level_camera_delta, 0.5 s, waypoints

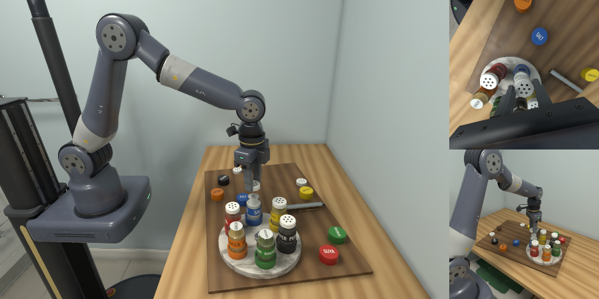R 57 397 606, 1 100 0, 57 -1 82, 37. Base. Camera 556, -3 43 90, 100 6 0

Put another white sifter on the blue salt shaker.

R499518489500500500487 B500500500
